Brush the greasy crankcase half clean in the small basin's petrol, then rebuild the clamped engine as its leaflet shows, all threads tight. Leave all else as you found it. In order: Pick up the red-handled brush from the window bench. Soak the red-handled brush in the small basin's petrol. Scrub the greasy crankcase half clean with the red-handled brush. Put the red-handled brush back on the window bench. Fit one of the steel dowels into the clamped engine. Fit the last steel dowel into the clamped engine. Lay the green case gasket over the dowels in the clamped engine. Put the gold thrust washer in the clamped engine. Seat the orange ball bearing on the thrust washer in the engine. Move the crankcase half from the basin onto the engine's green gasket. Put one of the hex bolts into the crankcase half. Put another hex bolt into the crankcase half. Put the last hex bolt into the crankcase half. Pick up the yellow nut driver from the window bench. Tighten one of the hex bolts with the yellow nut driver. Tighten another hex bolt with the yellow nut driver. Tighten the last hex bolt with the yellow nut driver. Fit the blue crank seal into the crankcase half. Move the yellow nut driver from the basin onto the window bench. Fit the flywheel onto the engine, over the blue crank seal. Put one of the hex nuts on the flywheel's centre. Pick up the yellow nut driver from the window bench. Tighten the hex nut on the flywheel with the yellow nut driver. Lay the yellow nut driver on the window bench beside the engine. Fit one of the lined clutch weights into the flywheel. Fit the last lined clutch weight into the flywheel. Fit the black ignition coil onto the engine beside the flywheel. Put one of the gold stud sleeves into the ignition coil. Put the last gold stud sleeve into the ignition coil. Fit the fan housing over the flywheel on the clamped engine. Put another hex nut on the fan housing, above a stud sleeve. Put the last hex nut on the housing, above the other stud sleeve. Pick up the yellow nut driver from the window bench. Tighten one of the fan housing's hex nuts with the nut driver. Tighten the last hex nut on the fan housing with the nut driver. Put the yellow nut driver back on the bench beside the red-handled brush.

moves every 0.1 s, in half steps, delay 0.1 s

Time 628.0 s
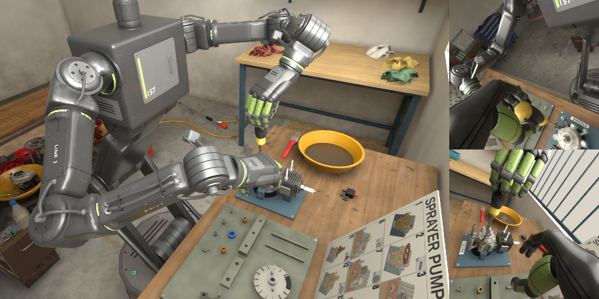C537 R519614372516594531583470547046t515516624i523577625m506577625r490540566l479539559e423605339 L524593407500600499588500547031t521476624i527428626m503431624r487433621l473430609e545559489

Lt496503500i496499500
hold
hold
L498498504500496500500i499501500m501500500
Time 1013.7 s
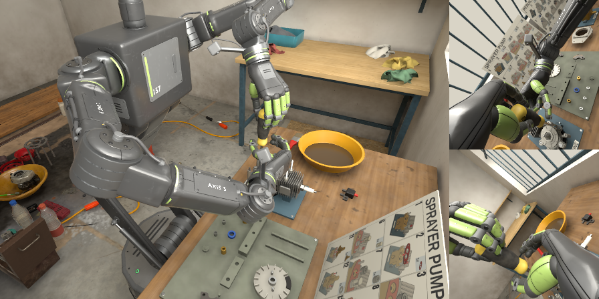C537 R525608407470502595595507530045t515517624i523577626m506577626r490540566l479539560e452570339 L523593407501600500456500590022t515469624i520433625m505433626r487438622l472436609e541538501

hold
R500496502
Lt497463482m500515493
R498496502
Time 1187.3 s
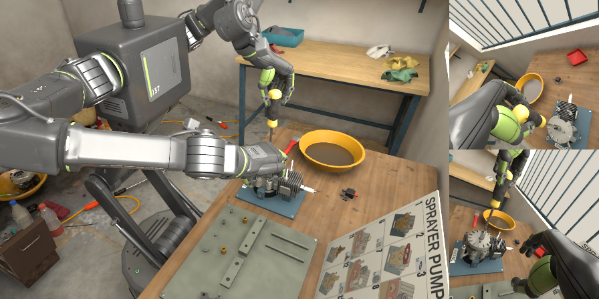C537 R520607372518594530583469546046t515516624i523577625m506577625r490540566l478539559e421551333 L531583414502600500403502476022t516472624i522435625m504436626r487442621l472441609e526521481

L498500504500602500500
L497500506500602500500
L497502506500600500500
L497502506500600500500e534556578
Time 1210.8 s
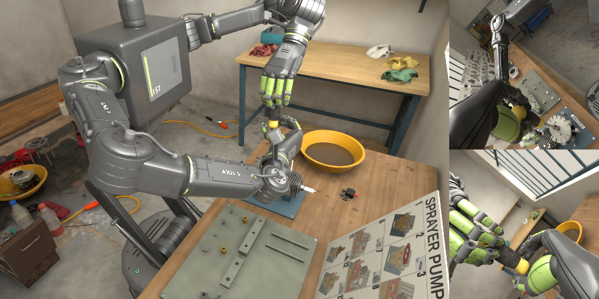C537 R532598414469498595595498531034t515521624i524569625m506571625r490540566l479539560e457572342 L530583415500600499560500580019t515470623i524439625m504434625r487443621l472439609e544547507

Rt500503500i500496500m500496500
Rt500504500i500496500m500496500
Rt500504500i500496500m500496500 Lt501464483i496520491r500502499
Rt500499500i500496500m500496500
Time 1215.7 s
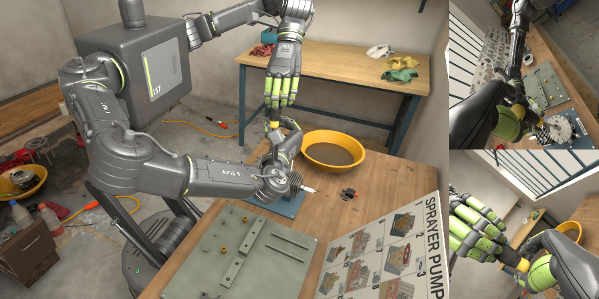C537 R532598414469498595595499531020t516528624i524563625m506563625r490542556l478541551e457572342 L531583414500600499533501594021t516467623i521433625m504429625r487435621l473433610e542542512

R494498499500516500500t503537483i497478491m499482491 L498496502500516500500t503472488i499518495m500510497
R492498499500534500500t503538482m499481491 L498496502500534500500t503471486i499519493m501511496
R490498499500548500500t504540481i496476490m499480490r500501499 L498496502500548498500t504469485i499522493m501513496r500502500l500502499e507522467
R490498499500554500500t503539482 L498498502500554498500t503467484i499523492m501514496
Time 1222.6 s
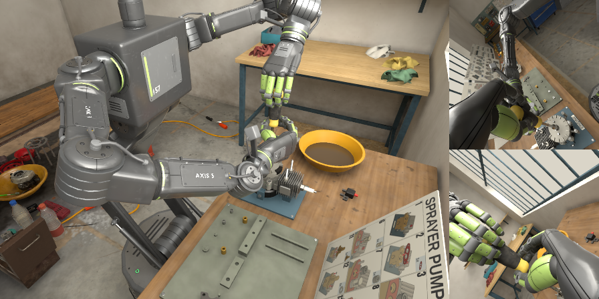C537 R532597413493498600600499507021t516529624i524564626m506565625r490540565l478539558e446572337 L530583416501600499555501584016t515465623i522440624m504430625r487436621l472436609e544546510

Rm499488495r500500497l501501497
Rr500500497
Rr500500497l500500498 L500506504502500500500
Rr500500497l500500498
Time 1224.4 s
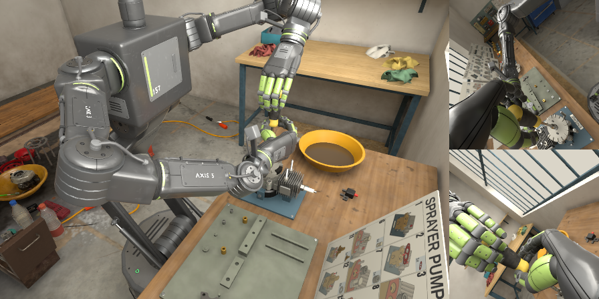C537 R532597413493498600600499507019t515530624i523563626m505564624r490542556l478542551e446572337 L530584416501600500555500584059t514490624i521416625m504416625r487417621l472415609e544546510

L502456500
L502446500
L504446502e491474493
L520458520500494500500
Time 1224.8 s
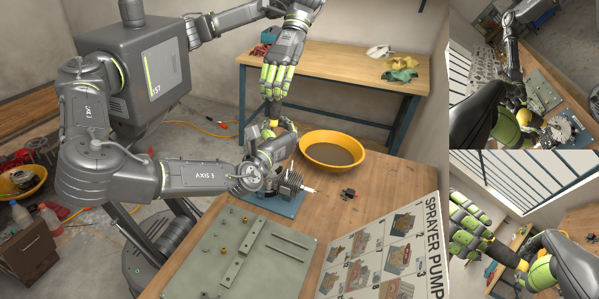C537 R532597413493498600600499507019t515530624i523563626m505564624r490542556l478542551e446572337 L531575416500600500555500584059t514490624i521416625m504416625r487417621l472415609e543543508

L536476542500488500500
L550500563500484500500
L559520574500480500500e499518572
L560530577500478500500e494520574
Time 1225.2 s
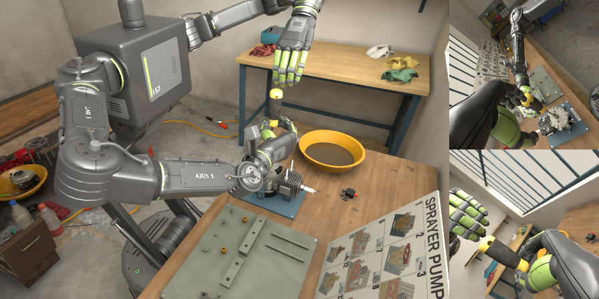C537 R532597413493498600600499507019t515530624i523563626m505564624r490542556l478542551e446572337 L540572426501600499546500589059t514490624i521416625m504416625r487417621l472415609e542542516

L559530576500478500500e493526568
L557532574500480500500e489528565
L559534572500480500500e488526559
L557538570500480500500e486528555
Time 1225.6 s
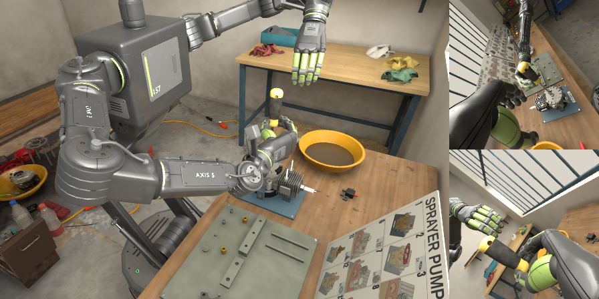C537 R532597413493498600600499507019t515529624i523563626m505564624r490542556l478542551e446572337 L552578441500600499533501594059t514490624i521416625m504416625r487417621l472415609e540547533

L553546568502478500500e485528551
L550556563502478498500e483532549
L544564557500480498500e484532543
L536574546500480500500e484530537
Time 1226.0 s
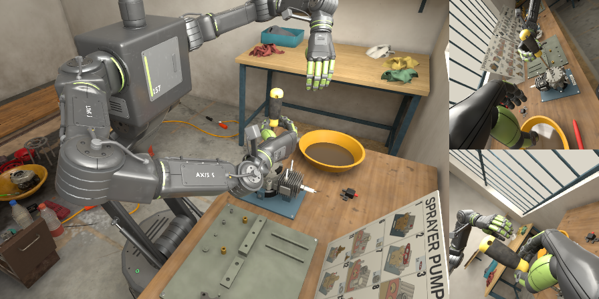C537 R532597413493498600600499507019t515529624i523563626m505564624r490542556l478542551e446572337 L566591457501600500515500599059t514490624i521416625m504416625r487417621l472415609e537554545

L527580535500480500500
L514574522500482500500
L505560509500486498500
L500532502
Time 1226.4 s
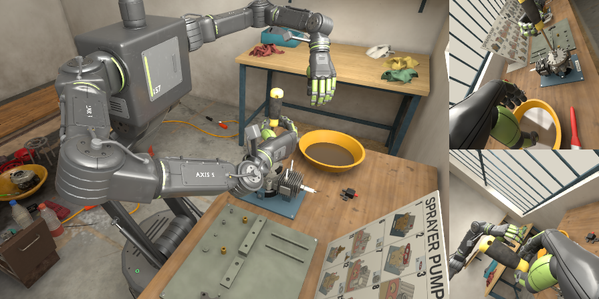C537 R532597413493498600600499507019t515529624i523563626m505564624r490542556l478542551e446572337 L571608464500600499501501600059t514490624i521416625m504416625r487417621l472415609e534561551

hold
L496498500500500500500
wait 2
L498496500
L498496498
L498494498
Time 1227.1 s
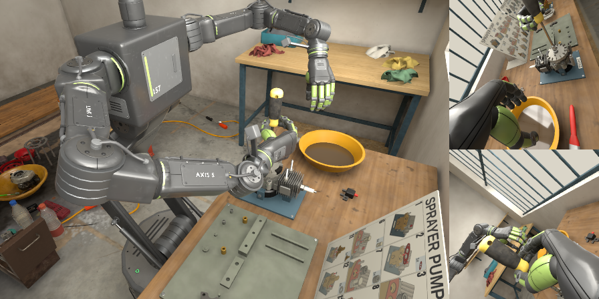C537 R532597413493498600600499507019t515529624i523563626m505564624r490542556l478542551e446572337 L571611464500600500499500600059t514490624i521416625m504416625r487417621l472415609e533562552

L498496498
hold
L498498500
hold
R498494500
R498486500t501526490i499484494r500501499
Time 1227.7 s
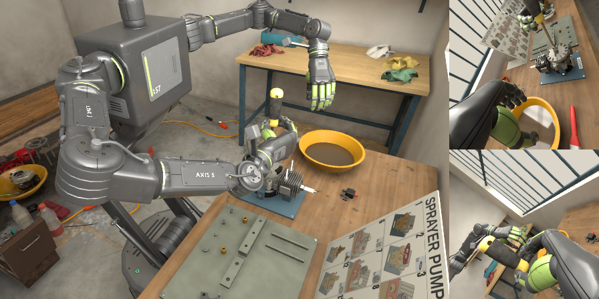C537 R532597413493498600600499507019t515529624i523563626m505564624r490542556l478542551e446572337 L572610464500600500499500600059t514490624i521416625m504416625r487417621l472415609e534562552

R498476500
R498464500
R496474500
R496488500t505526490i497487495
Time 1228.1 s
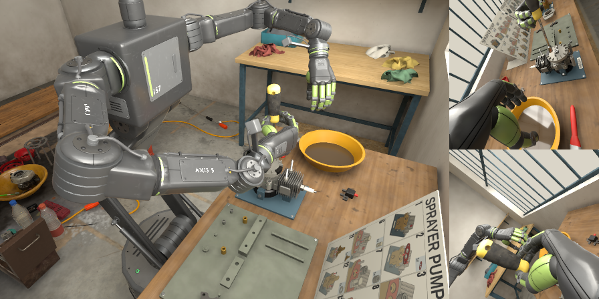C537 R532592413493498600600499507019t512529624i524562625m506564625r490543556l478542551e446570336 L572610464500600500499500600059t514490624i521416625m504416625r487417621l472415609e533562552

hold
hold
R498498500
hold
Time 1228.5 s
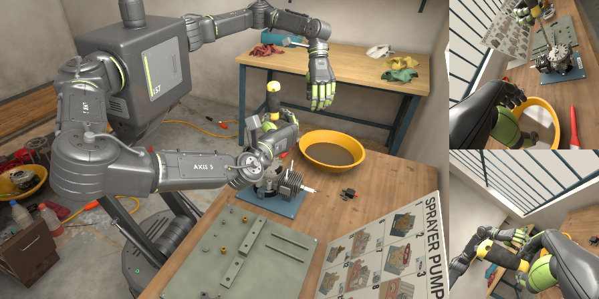C537 R532591413493498600600499507019t512529624i523562625m506564625r490543556l478542551e445569336 L572610464500600500499500600059t514490624i521416625m504416625r487417621l472415609e533562552

R496498500t506526490
hold
hold
hold
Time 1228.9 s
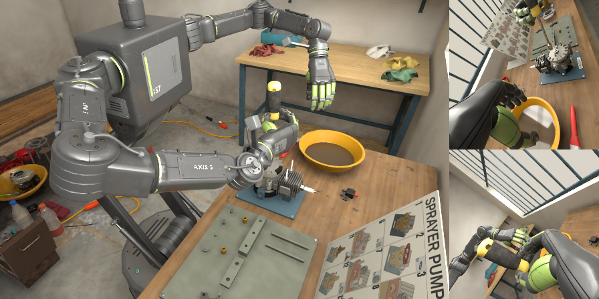C537 R532591413493498600600499507019t513529624i524562625m506564625r490543556l478542551e445569336 L572610464500600500499500600059t514490624i521416625m504416625r487417621l472415609e534562552

hold
R502496502498502500500
R511494507496504500500t506527490i498486495
R521494512494506499500
R528494517490510499500
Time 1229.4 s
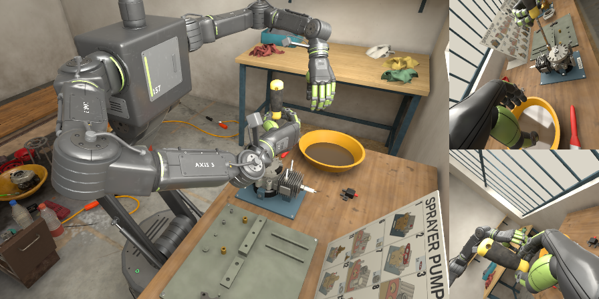C537 R534591414495500600600499505019t514529624i524562625m506564624r490543556l478542551e446569337 L572610464500600500499500600059t514490624i521416625m504416625r487417621l472415609e533562552

R536492522488514499500e525486511 Le502500496
R542492524484516500500
R543494529480516502500
R543494531478518502500
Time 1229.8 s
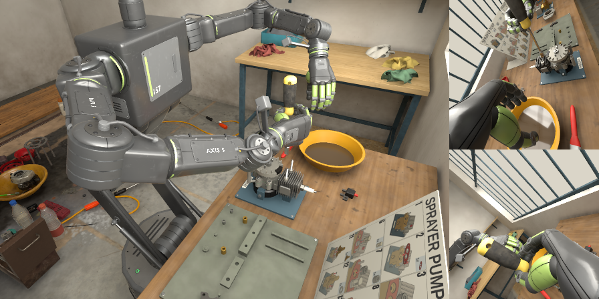C537 R544591419505511599600499495019t514529624i524562625m506564624r490543556l478542551e451566339 L572610464500600500499500600059t514490624i521416625m504416625r487417621l472415609e534562552

R541496530476520502500
R537500530474520503500
R533500530471522505500
R529502531469522507500t507527490
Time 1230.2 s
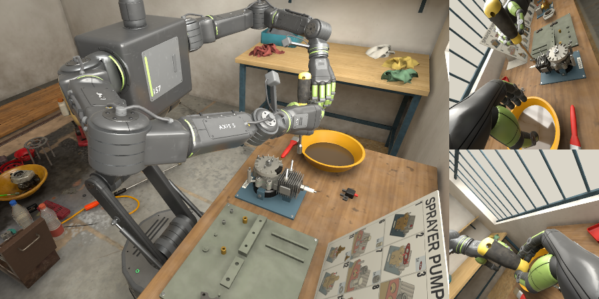C537 R554591426519530594598499481019t514529624i524562625m506564624r490543556l478542551e458563343 L572610464500600500499500600059t514490624i521416625m504416625r487417621l472415609e533562552

R525506533465522510500e541468532
R519508532461522512500e546454543
R511512531458524516500
R505514529456526518500
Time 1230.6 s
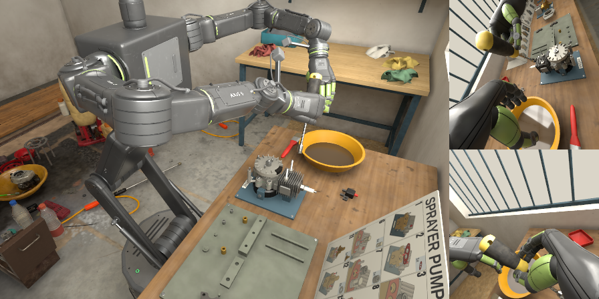C537 R560595433530556577593500465019t516529624i524563625m506563624r490543556l478542551e467556350 L572610464500600500499500600059t514490624i521416625m504416625r487417621l472415609e533562552

R495516528456526522500
R484518522455524524500e544440581
R474518517457522526500t503527490m500490496e540458579
R465516512459522526500e535470574
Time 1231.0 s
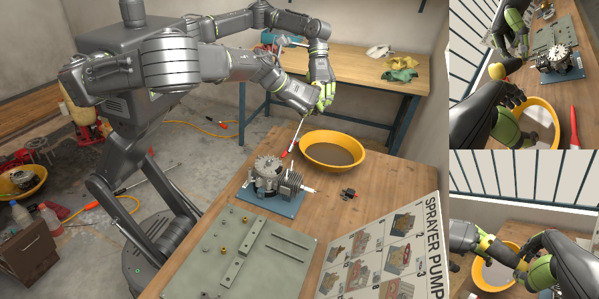C537 R558601438529583548585500448019t517529624i524563625m506563624r490543556l478542551e477541366 L572610464500600499499501600059t514490624i521416625m504416625r487417621l472415609e533562552

R457514510463520526500e529480567
R451510505467518527500e523488555
R446506500471514525500e516494542
R442502496476512522500e511496529
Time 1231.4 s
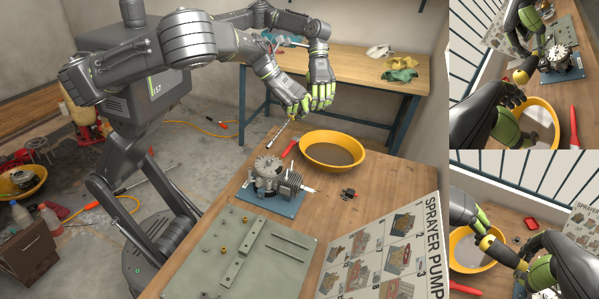C537 R548605439516597520577500436019t516529624i524563625m506563625r490543556l478542551e484536380 L572610464500600499499501600059t514490624i521416625m504416625r487417621l472415609e534562552

R443496492480510518500e506498519
R447492491484508516500e503498510
R455490489489504513500e502500504
R465490492491502509500e500498502
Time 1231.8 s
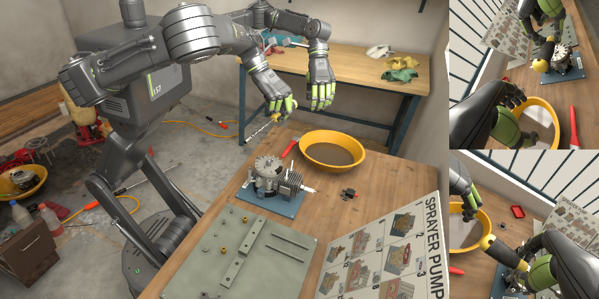C537 R536605437504600505572500431019t516529624i524563625m506563625r490543556l478542551e485535384 L572610464500600500499500600059t514490624i521416625m504416625r487417621l472415609e534562552

R477492494495502506500e502502502
R488496497498502504500e502502502
hold
Rt502527490
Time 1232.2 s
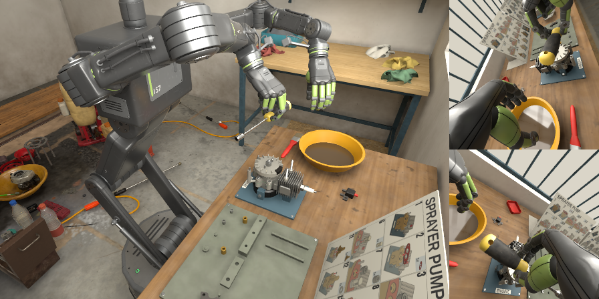C537 R532604436501600502571501430019t516529624i524563625m506563625r490543556l478542551e485535384 L572610464500600500499500600059t514490624i521416625m504416625r487417621l472415609e534562552

hold
hold
R497508510e512520505
R497528528e527550513
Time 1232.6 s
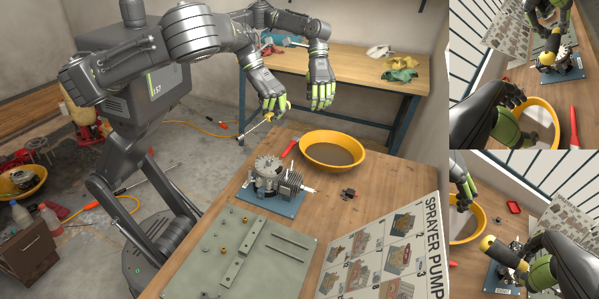C537 R532604436501600501571501430019t515529624i524563625m506563625r490543556l478542551e485535384 L572610464500600500499500600059t514490624i521416625m504416625r487417621l472415609e534562552

R497548544e538580522
R498560554500500498500e541600534
R498568558e536612542
R498572556502500498500e526608543
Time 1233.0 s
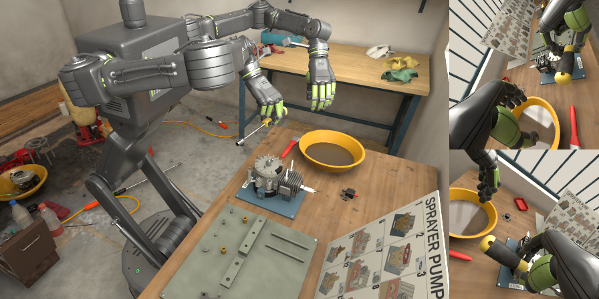C537 R533616446501600502571501430019t515529624i524563625m506563625r490543556l478542551e492551389 L572610464500600500499500600059t514490624i521416625m504416625r487417621l472415609e534562552

R497578546e514600538 Le500502500
R496582536e504604535
R495586526500498498500e493612525
R496588518502498498500e484610518
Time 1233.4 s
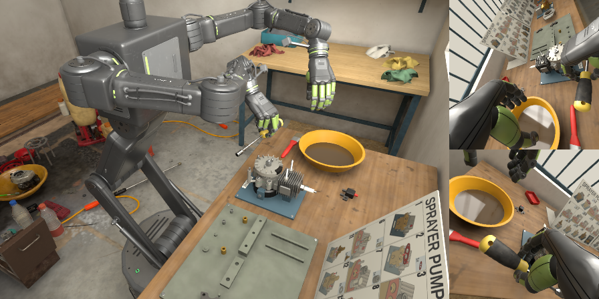C537 R533634456501600503571501430019t515529624i524563625m506563625r490543556l478542551e495574397 L572610464500600499499501600059t514490624i521416625m504416625r487417621l472415609e534562552

R495578512e478594514
R495562506e480570514
R498538502e485542507
R498514500
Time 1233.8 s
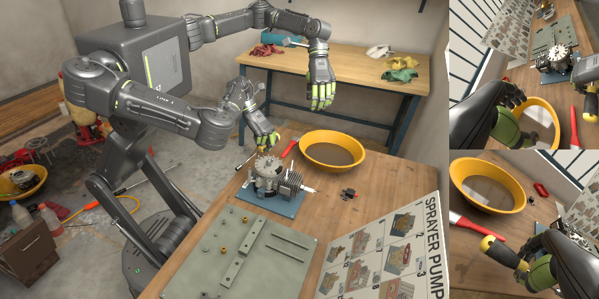C537 R533650458501600504571502430019t515529624i524563625m506563625r490543556l478542551e491595400 L572610464500600500499500600059t514490624i521416625m504416625r487417621l472415609e534562552

hold
hold
R496496500
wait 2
R496496498
hold
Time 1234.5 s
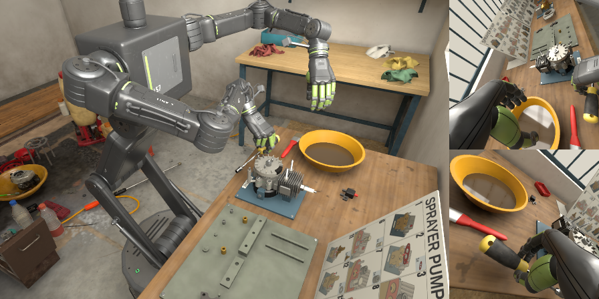C537 R533651458502600504571501430019t515529624i524563625m506563625r490543556l478542551e490597401 L572610464500600500499500600059t514490624i521416625m504416625r487417621l472415609e534562552

hold
R498498500
R502508498498494502500e496512504
R504520498496486504500e492524503
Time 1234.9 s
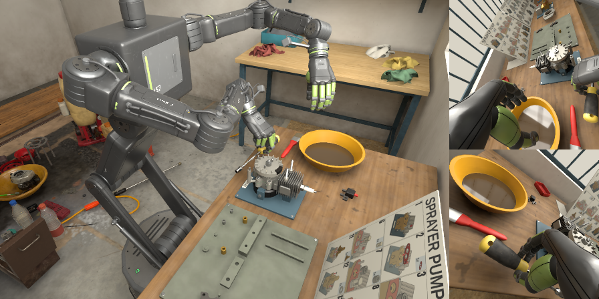C537 R533651458501600503572501431019t515529624i524563625m506563625r490543556l478542551e490597400 L572610464500600500499500600059t514490624i521416625m504416625r487417621l472415609e534562552

R502524498496488504500e489526505
R500522498496492504500e491520505
R498518500e491518505
R498512500500498500500e491518505
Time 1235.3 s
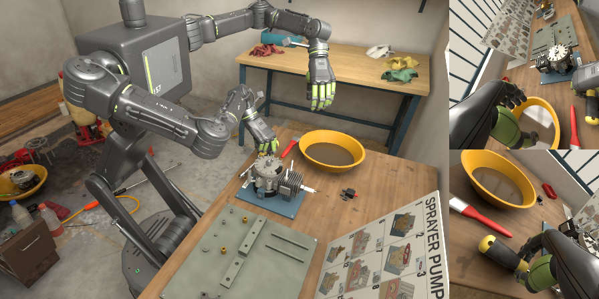C537 R534657458498600500577501436019t515529624i524563625m506563625r490543556l478542551e488602401 L572610464500600500499500600059t514490624i521416625m504416625r487417621l472415609e534562552

R498504500
R496504500
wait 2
Rt502514496i499493498m500494498
Rt501500500i500499500m500499500
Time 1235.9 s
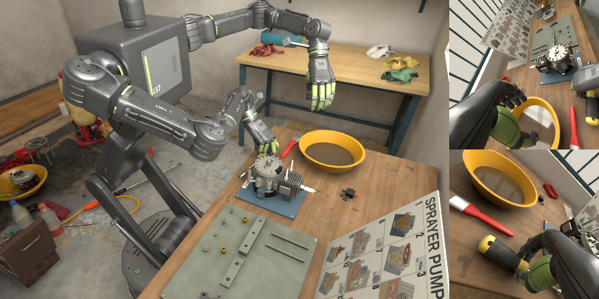C537 R534657458499600500577501437019t515529624i524563625m506564625r490543556l478542551e487604401 L572610464500600500499500600059t514490624i521416625m504416625r487417621l472415609e534562551

Rt500498500i500502500m500502500
Rt500496500i500504500m500504500
R496504500t500491500i500511500m500510500r500499502l500499502
Rt500488500i500515500m500515500r501497503l500500503
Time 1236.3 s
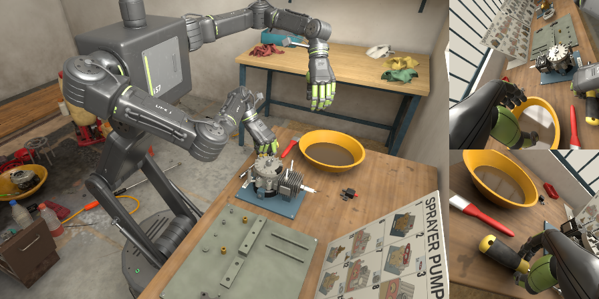C537 R534658458498600500577501437027t515525624i524567625m506567625r490543556l478542551e487604401 L572610464500600500499500600059t514490624i521416625m504416625r487417621l472415609e534562551

Rt500492500i500509500m500509500r500498506l500499503
Rt500497500m500502500r500499504l501497504
Ri500499500l501498504
Rr500500502l501499503
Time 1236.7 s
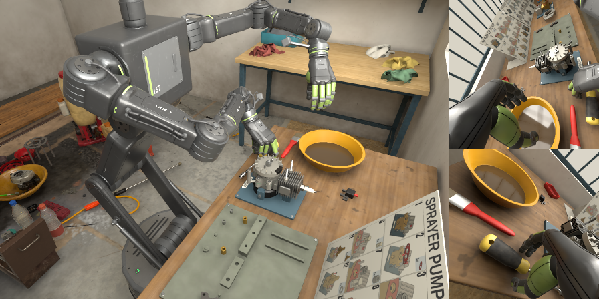C537 R534658458498600500577501437047t515516624i524578626m506578625r490540562l478539556e487604401 L572610464500600500499500600059t514490624i521416625m504416625r487417621l472415609e534562552

Rr500500502
Rr500500502l500500502
Rr500500502
Rr500500502
Rr500500502
R498486498
R498468498
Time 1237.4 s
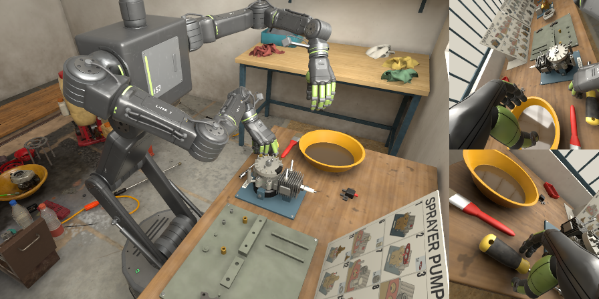C537 R534658458498600500577501437046t515516624i524577626m506577625r490540566l478539559e487604401 L572610464500600500499500600059t514490624i521416625m504416625r487417621l472415609e534562552

R498466500
R498482500
hold
hold
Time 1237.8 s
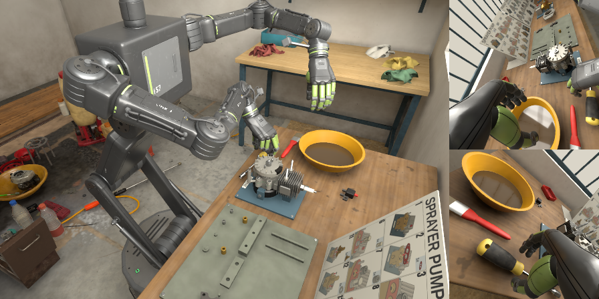C537 R534653458498600500577501437046t515516624i524577626m506577625r490540566l478539559e488602401 L572610464500600500499500600059t514490624i521416625m504416625r487417621l472415609e534562552

hold
hold
hold
R498498498
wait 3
Rt500499500i499501500
Rt500494501i498508501m500491497
Rt500484501i495519501m499475480
Rt500477499i494521499m500469460
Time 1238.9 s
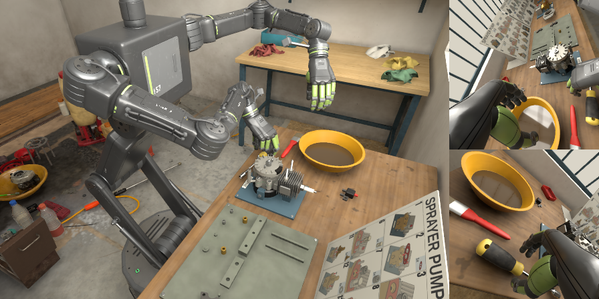C537 R534653457498600500577501437048t515514624i523580626m506574624r490540566l478539559e488602401 L572610464500600500499500600059t514490624i521416625m504416625r487417621l472415609e534562552

Rt500479498i494518497m500481462
Rm501493476
Rm501499489
Rm501499494
